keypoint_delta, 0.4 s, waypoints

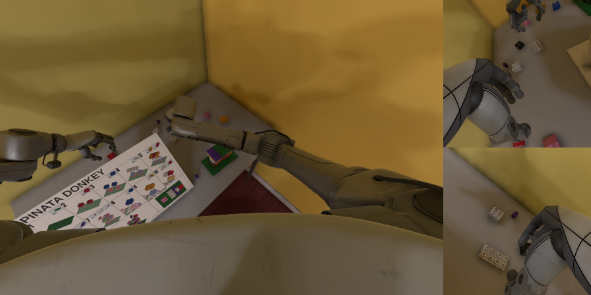R -214 627 462, 1 100 0, -72 1 69, 28, tips 15 20 123, 17 81 125, 7 48 80, -11 44 71. L -481 587 309, 0 100 0, -57 0 -82, 42, tips 14 -22 134, 26 -80 135, 7 -80 135, -11 -43 71. Base. Camera 712, 0 87 50, 100 0 0

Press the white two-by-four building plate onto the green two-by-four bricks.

R494535503496500506501499499t500499499i500499499m500499500r500500501 L500500500498500496503500504t500500500i500500500m500500500r500500500 B500500500
